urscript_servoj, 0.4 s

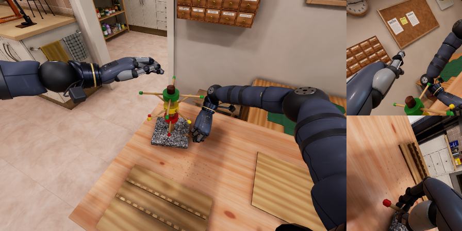R joints 81 34 -112 62 -42 83 24, 511 -188 57, 7 38 -92, -96 28 5, 3, tips 15 37 124, 24 55 125, 6 56 125, -10 42 56, -22 42 51. L joints 118 43 -124 109 -146 -15 -105, 522 -1 366, 13 -62 -77, -34 70 -63, 0, tips 56 -104 75, 21 -106 124, 4 -106 126, -12 -107 122, -32 -102 104. Torso joints 673. Base. Head -10 47. Camera 129 -13 644, 67 -11 -73, -17 -99 0
servoj([1.4068, 0.5895, -1.9519, 1.0849, -0.7313, 1.4490, 0.4275]) # right
rq_move(246) # right
set_thumb([0.015, 0.037, 0.124]) # right
set_index([0.024, 0.055, 0.125]) # right
set_middle([0.006, 0.056, 0.125]) # right
set_ring([-0.010, 0.042, 0.056]) # right
set_little([-0.022, 0.042, 0.051]) # right
servoj([2.0665, 0.7449, -2.1604, 1.8959, -2.5563, -0.2563, -1.8240]) # left
rq_move(255) # left
set_thumb([0.056, -0.104, 0.075]) # left
set_index([0.021, -0.106, 0.124]) # left
set_middle([0.004, -0.106, 0.126]) # left
set_ring([-0.012, -0.107, 0.122]) # left
set_little([-0.032, -0.102, 0.104]) # left
set_torso([0.673])
set_base([0.000, 0.000, 0.0000])
set_head([-0.1692, 0.8191])

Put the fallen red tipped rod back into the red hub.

servoj([1.4225, 0.7235, -1.9126, 1.2993, -0.7583, 1.2957, 0.3865]) # right
rq_move(255) # right
set_thumb([0.017, 0.048, 0.120]) # right
set_index([0.023, 0.050, 0.124]) # right
set_middle([0.006, 0.051, 0.123]) # right
set_little([-0.021, 0.041, 0.052]) # right
servoj([2.0672, 0.7447, -2.1595, 1.8979, -2.5559, -0.2539, -1.8241]) # left
set_little([-0.032, -0.104, 0.103]) # left
set_base([0.000, 0.000, 0.0004])
